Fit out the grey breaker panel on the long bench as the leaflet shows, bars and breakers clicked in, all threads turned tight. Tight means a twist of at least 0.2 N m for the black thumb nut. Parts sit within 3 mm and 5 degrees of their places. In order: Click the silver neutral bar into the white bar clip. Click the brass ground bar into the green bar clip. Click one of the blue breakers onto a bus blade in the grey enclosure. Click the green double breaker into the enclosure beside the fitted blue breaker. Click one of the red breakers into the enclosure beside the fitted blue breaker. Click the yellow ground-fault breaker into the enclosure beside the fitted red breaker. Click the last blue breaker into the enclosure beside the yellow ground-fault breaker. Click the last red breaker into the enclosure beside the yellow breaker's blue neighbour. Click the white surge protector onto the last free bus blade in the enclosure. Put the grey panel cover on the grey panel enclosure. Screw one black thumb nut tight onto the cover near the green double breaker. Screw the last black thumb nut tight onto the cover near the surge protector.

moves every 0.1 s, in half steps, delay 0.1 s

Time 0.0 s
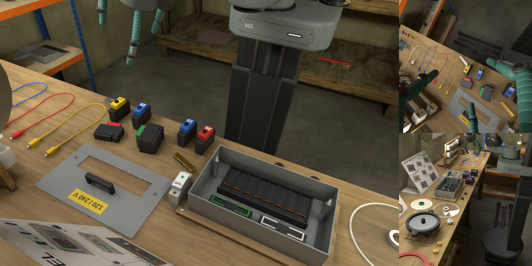C541 R461570415467587538575499567128e517467419

hold
R500504500
R500514500e500514500
R500526500e502528501
R500538500e502538501
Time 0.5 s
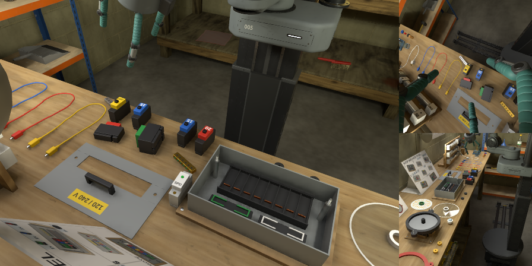C541 R461573415467587538575499567128e517468419

R500546500e497542497
R500550500e495544496
R500548500e497544497
R500544500e498542499
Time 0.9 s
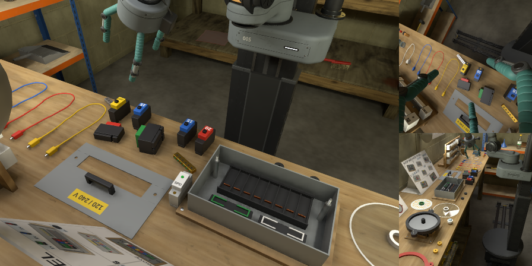C541 R461583415467587538575499567128e516477418

R500538500e501540502
R500538500e501540502
R500540500e502542501
R500544500e500542500
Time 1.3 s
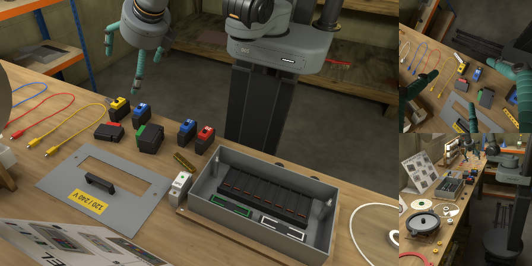C541 R461592415467587538575499567128e516486418

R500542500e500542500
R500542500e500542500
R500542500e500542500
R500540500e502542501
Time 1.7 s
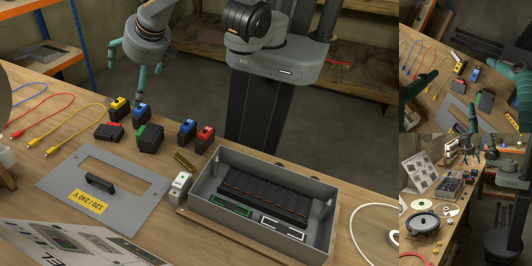C541 R461601415467587538575499567128e516495418

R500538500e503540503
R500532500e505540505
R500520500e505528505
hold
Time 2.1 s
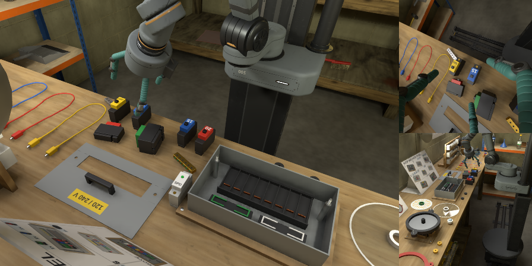C541 R461609415467587538575499567128e516504418

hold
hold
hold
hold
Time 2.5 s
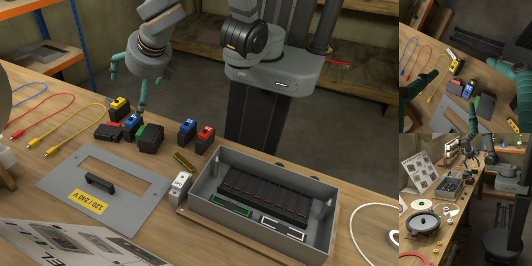C541 R461609415467587538575499567128e517505419

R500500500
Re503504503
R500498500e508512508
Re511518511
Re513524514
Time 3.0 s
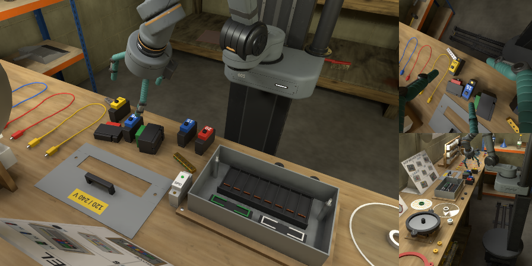C541 R461609415467587537575499567128e518506420

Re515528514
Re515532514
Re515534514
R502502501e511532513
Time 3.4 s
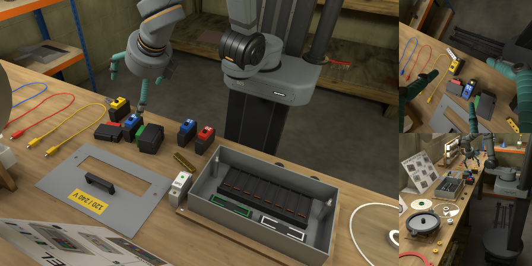C541 R461609415467587537574499567128e521514424

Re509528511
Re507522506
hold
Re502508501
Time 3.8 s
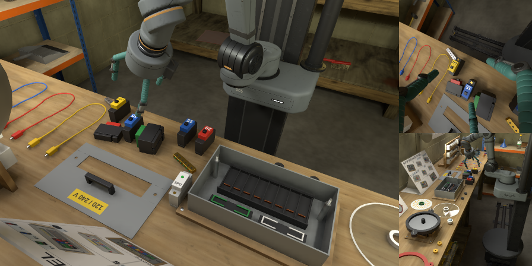C541 R461609415467587537574499567128e523518425

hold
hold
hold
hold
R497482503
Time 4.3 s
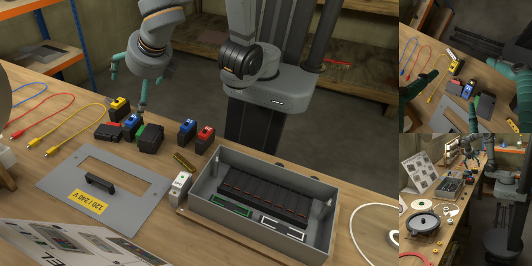C541 R461609415467587538575499567128e523519426

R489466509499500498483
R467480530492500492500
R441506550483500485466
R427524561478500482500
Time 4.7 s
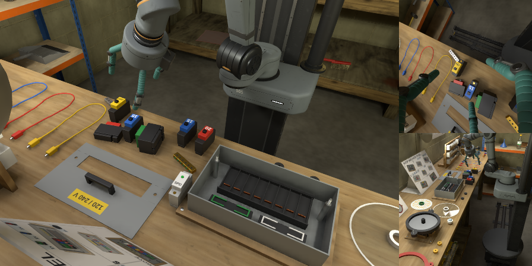C541 R458604418469588536574499567123e522519429

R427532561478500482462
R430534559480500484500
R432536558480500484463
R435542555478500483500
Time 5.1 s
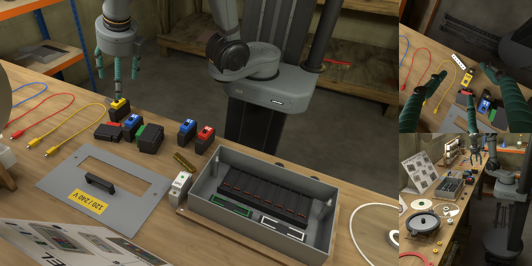C541 R443610431483596521574499567089e507520438

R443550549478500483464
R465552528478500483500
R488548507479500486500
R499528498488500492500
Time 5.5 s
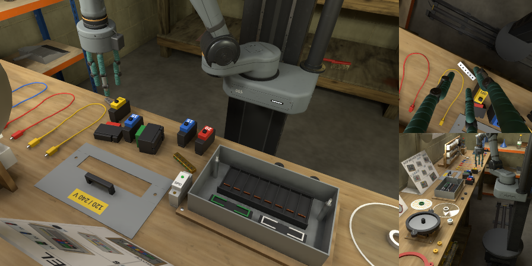C541 R431621441496600505575499567052e488525447

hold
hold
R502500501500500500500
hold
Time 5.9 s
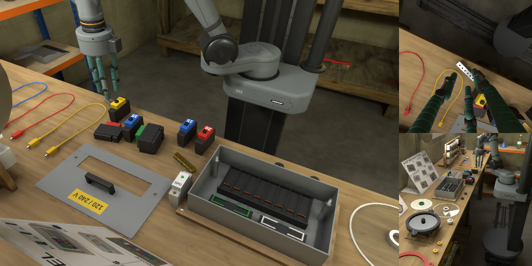C541 R431624440500600500575500567044e485526449

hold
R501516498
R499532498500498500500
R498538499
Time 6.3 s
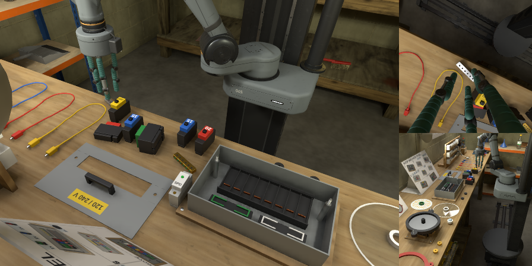C541 R431625440500600500575500567044e484527449

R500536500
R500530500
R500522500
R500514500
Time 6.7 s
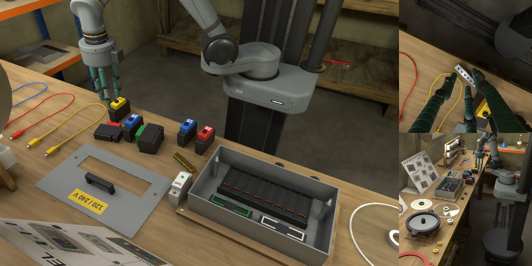C541 R431633440500600500574500567044e481529448

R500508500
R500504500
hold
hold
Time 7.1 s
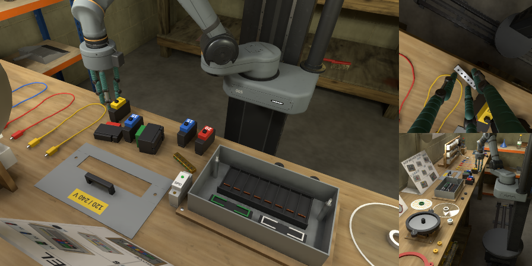C541 R431635440500600500574500567044e480529448

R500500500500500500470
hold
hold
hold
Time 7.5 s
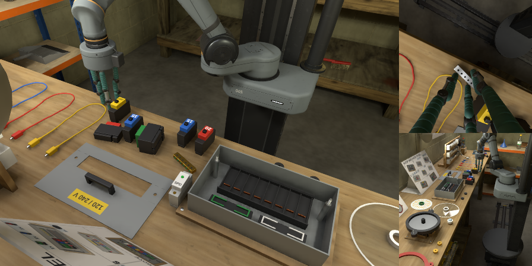C541 R431635440500600500574500567034e480529448

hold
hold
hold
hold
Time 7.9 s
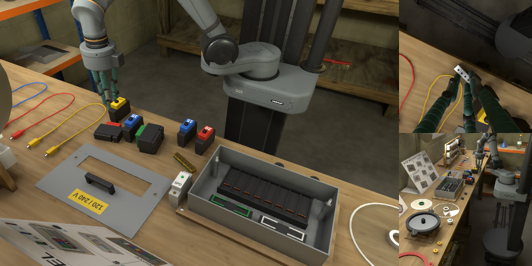C541 R431635440500600500574500567025e480529448

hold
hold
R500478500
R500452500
